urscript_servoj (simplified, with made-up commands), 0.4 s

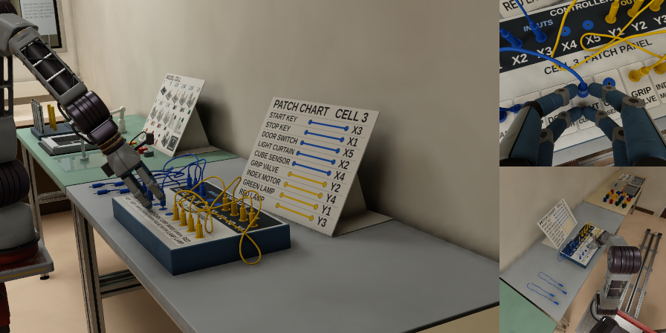R joints 59 4 126 40 33 14, 637 -362 84, 49 -13 -86, -26 -97 0, 11, tips 18 -13 147, 18 15 147, -18 7 146, -18 -8 146. Torso joints 195. Base. Camera 219 -1824 510, 41 88 -23, 90 -43 -6
servoj([1.0377, 0.0741, 2.2051, 0.7025, 0.5836, 0.2522])
rq_move(232)
set_thumb([0.018, -0.013, 0.147])
set_index([0.018, 0.015, 0.147])
set_middle([-0.018, 0.007, 0.146])
set_ring([-0.018, -0.008, 0.146])
set_torso([0.195])
set_base([0.000, 0.000, 0.0000])

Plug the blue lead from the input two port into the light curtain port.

servoj([1.0103, 0.0703, 2.1513, 0.5403, 0.6346, 0.4259])
rq_move(224)
set_thumb([0.018, -0.015, 0.147])
set_index([0.018, 0.017, 0.147])
set_middle([-0.018, 0.011, 0.146])
set_ring([-0.018, -0.012, 0.146])
